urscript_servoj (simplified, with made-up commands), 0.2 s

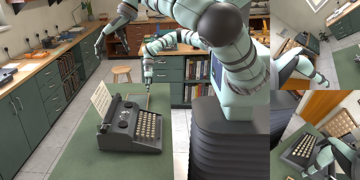R joints 60 75 -59 119 122 -62 -17, 390 -172 216, 0 0 -100, 12 99 0, 61, tips 13 -11 103, 13 89 104, 5 36 62. L joints 138 72 -99 97 134 -115 115, 469 239 545, 0 0 -100, -87 -50 0, 81, tips 13 10 103, 18 -89 104, 3 -90 105. Torso joints 321. Base. Camera 306 888 746, 14 -88 -46, -99 -12 -7
right: servoj([1.0463, 1.3122, -1.0327, 2.0805, 2.1223, -1.0757, -0.2936])
right: rq_move(63)
right: set_thumb([0.013, -0.011, 0.103])
right: set_index([0.013, 0.089, 0.104])
right: set_middle([0.005, 0.036, 0.062])
left: servoj([2.4072, 1.2535, -1.7254, 1.6994, 2.3312, -2.0024, 2.0072])
left: rq_move(0)
left: set_thumb([0.013, 0.010, 0.103])
left: set_index([0.018, -0.089, 0.104])
left: set_middle([0.003, -0.090, 0.105])
set_torso([0.321])
set_base([0.000, 0.000, 0.0000])

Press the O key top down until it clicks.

right: servoj([1.0492, 1.3496, -1.0361, 2.1186, 2.0506, -1.0236, -0.1773])
right: rq_move(62)
left: servoj([2.4066, 1.2529, -1.7253, 1.6986, 2.3306, -2.0022, 2.0068])
set_base([0.000, 0.000, 0.0001])
